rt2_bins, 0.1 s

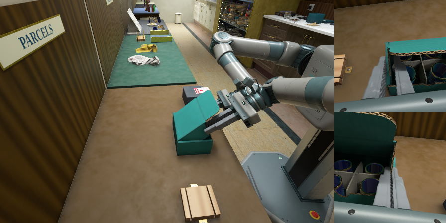R 643 39 875, 95 9 -31, 8 -100 -4, 2. L 617 197 909, 81 10 -58, 15 -99 4, 16. Base. Camera 744 672 1338, 3 -80 -60, -100 -4 0

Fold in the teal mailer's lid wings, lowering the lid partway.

0 128 128 128 128 128 128 255 125 136 132 129 139 126 224 128 128 128
